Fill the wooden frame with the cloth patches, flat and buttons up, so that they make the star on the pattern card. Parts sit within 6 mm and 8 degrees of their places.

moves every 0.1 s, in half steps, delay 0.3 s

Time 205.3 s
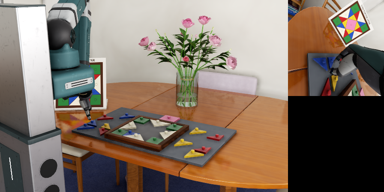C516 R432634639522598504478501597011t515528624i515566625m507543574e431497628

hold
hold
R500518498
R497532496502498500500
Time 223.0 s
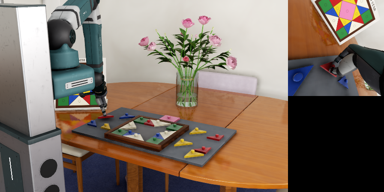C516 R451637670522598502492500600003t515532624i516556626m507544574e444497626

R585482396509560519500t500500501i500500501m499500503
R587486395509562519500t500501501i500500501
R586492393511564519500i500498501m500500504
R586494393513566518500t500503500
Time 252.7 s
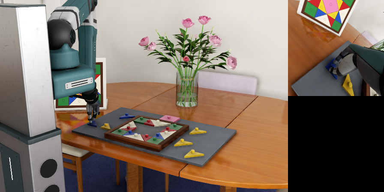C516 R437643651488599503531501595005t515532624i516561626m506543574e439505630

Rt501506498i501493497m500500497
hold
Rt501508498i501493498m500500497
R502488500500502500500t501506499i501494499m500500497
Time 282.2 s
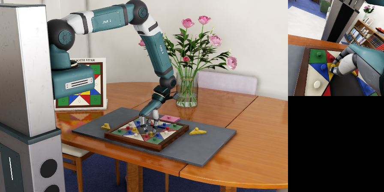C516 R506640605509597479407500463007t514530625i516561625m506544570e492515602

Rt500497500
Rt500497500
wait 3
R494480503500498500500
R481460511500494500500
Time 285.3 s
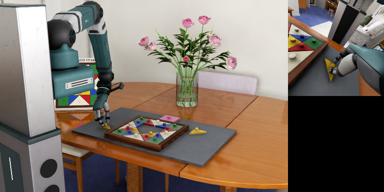C516 R453643639524596486446501416007t515531624i515563625m506544574e445517632

Rt500503500i500499500
Rt500504499i500496499
R502500500t500506498i501493498m500500497
R504478497502504498500
R508454497505510491500t500507498i501493498m500500497
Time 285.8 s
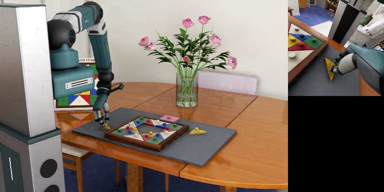C516 R453643640524596486446501416003t515534625i515561626m506544574e444517632

R525442493513532476500t501505499i501495499m500500497
R543448488523558463500m500500497
R555464487528574456500
R559478486529582458500t501506498
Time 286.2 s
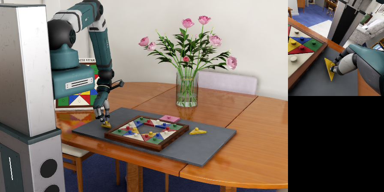C516 R455637639527595487442506419002t515534625i516559626m507544571e446507629

R559488488529586460500i501494498m500500499
R559492490531588463500t501507498i501493498m500500498
R559490490532588467500t501508498
R561488490532590471500m500500498
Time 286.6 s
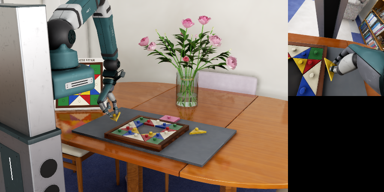C516 R467629636548586484416540463002t515534625i516559626m507544568e454494622

R561488490535592475500m500500498
R561488490536592479500
R563490487538590483500
R565492487538590485500
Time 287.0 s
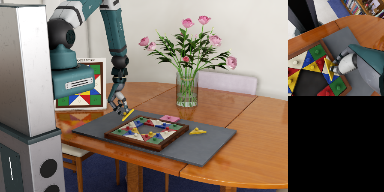C516 R480626634552580470425560529002t515535624i516559626m507544566e461486614

R565494485541590488500
R564500483545588490500
R566506483547588492500
R566514481550584495500
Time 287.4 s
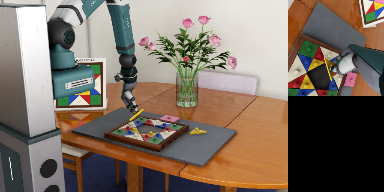C516 R491624631541583462464553576002t515535624i516559626m507544565e467483608

R562526480550578495500
R554540481546568498500
R537550487532544498500
R521554491518522498500
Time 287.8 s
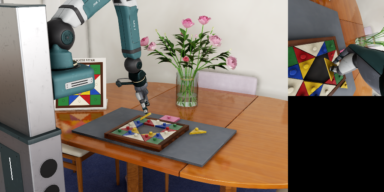C516 R505626628521594474529520594002t515535624i516559626m507544565e478486601

R511544492506506497500
R511530490499500496500t501505499i501494498
R511520492497496496500t500504499i500495498m500500501
R509518495497496496500m500500502
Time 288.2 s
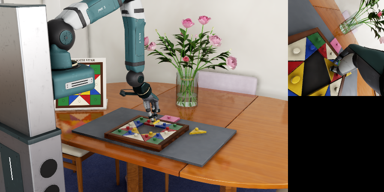C516 R511635626516598488554501584002t515535624i516559626m507544565e485497602

R507516495
R505514495498498498500m500500502
R504510497
R502508500
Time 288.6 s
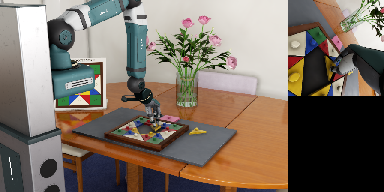C516 R513639625519597487553501585003t515534625i516559625m507544566e487500601

hold
hold
Rt501506498
Rt501507498i501495499m500500499
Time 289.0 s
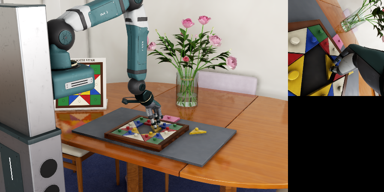C516 R514640624520597487552501585002t515534625i516559625m507544567e488501602

Rt501508498i501494499
Ri501493498m500500498
hold
R506502499500502500500m500501498
R512500498500504502500i501494498
R520500497500504500500t501507498i501495499
R524502497498502498500t501505499i500497499m500499501
R522504497
R518502498498500498500t501504499
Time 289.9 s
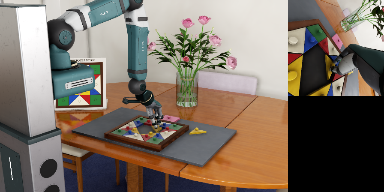C516 R516640624519597487554501584003t515534625i516559625m507545565e488501601

R512504498t500501500i500499500m500501500
R506504499500500498500t500499500i500501500m500501499
Rt499497500i500504500
Rt499496499i499506500
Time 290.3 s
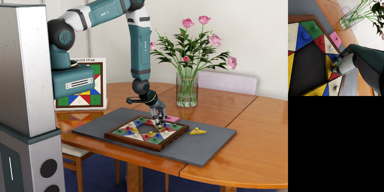C516 R520640624520597485554502584003t516534625i516559625m507544566e489501599

Rt499495499m500499503
R500504500m499499505
Rt500499500i500503500m499501504
Rm499501504
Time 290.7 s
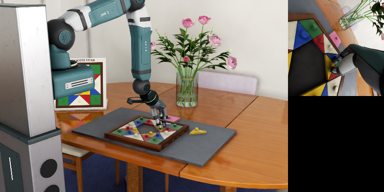C516 R520640624521597485554501584009t515530625i515563625m507545565e490501599

R504490499i500503500m500500502
R512466500500502500500m500500502
R542456500503510504500m500500502
R585462499505522505500i500499500
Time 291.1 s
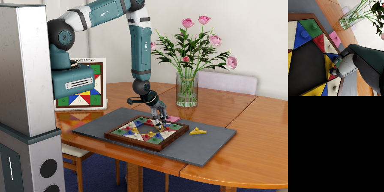C516 R520640624521597485554501584011t515528624i515564625m506545571e489501599

R619478496507530507500
R635490496507532509500m500499501
R628502495507528507500
R612514495507524505500m500499501
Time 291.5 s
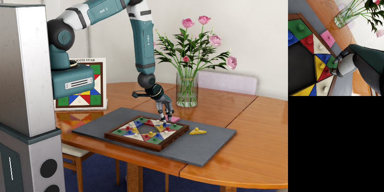C516 R532632624517598486562501578012t515528624i515566625m506545573e491496593

R582524495505516503500
R544530498502508502500
R514526498
hold
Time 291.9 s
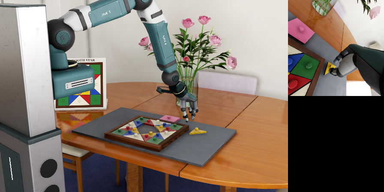C516 R556633623509599488576501565011t515528624i515565625m506543574e498504588

hold
R500502500
hold
R500510500
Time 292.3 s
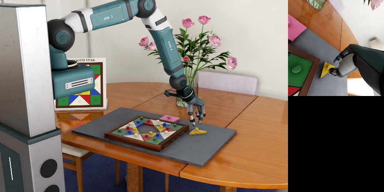C516 R559636623508599488578501563011t515528624i515565625m506543574e499507588

R500524500
R502534500
R502532500
R500522500t500505500i500496500
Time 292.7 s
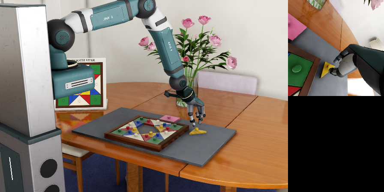C516 R559638623508599488578501563011t515528624i515565625m506543574e500509589

R500512500
R500506500t500505500i500496500
Rt500505500i500495500
Rt500502499i500498499
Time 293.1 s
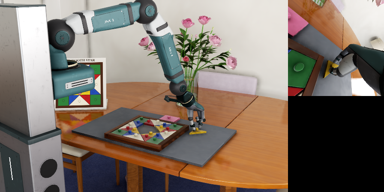C516 R560643623508599488578501563007t515531624i516563625m506543574e500513589

Rt500506498i501494498m500500498
Rm500500497
R500490500t501506499i501495499m500500497
R496466501m500500497
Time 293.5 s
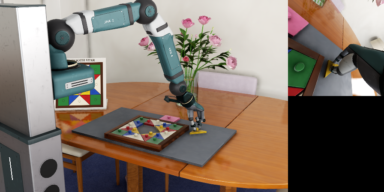C516 R560643623508599488578501563003t515534624i516560625m506543574e500513589

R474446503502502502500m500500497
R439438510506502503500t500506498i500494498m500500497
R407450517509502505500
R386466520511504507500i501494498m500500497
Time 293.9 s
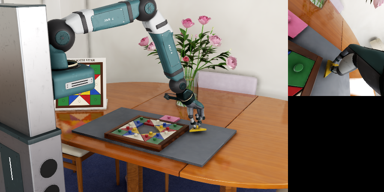C516 R558637623508599489578501563002t516534624i516560625m506544570e499506589

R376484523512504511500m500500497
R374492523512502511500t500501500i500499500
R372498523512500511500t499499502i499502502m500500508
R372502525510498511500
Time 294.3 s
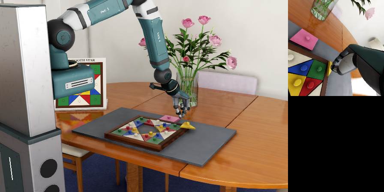C516 R536628627504600497579499561000t516540622i517554623m506544566e491493593

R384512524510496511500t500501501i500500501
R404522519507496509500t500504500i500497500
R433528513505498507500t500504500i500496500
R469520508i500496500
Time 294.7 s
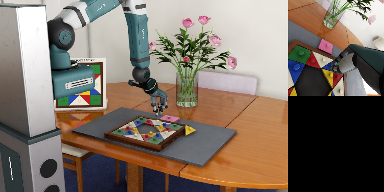C516 R511628632497600504578500562000t515539624i516556625m506544574e482490600

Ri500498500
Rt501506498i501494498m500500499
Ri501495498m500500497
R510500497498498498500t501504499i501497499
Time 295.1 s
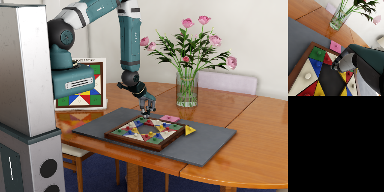C516 R502632633494600506578501563000t515541625i516554626m506544574e480493604

R527496492495494493500t500497500i500503500m500500499
R551494489492488485500t500489500i499509500m500500502
R578498483487482480500t500487500i499511500m500500503
R598502479480478474500i499509500
R610502475478474471500i499505500
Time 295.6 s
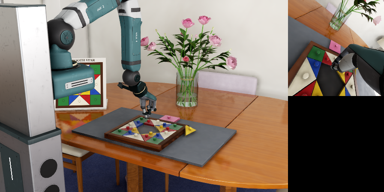C516 R506631632497600504576500565000t515541624i517555626m506544572e482492602

R612504475476472471500
R609508473476474471500
R599514474476476473500
R584518479479480479500
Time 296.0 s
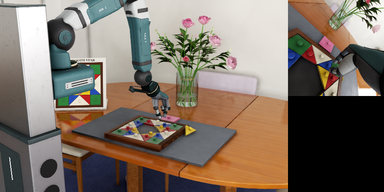C516 R527631628516598491564497577010t515529624i515565625m506544574e489495596

R559524486486484484500
R531526492493492491500
R512522496
R504512497
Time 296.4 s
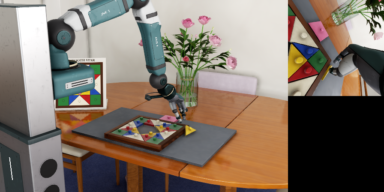C516 R546633623534592480550500587011t515529624i515565625m506544574e495502592

R500506498
R498504498500500500500
hold
R500502500
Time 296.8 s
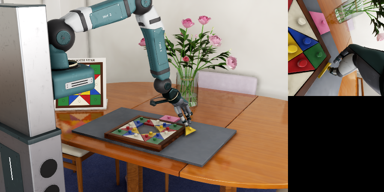C516 R549636622537591479548501588011t515529624i515565625m506544574e496504592

R500502500500498498500
R492504499497490490500
R481510496492482483500
R483518496492484487500
